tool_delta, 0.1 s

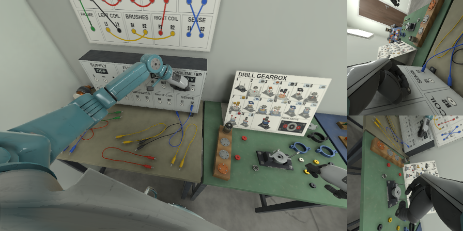R 468 456 104, 35 92 19, -47 0 88, 11, tips 18 28 106, 17 66 108, 6 43 74. L 37 434 529, 12 86 49, -97 0 23, 0, tips 18 -43 106, 19 -52 107, 7 -44 72. Base. Head 21 51. Camera 619, 0 77 64, 100 0 0

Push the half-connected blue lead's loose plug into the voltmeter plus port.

R500500500500500500501t500500500i500500499m500500500 L500500500t501495497i501504498m500501499 B500500500
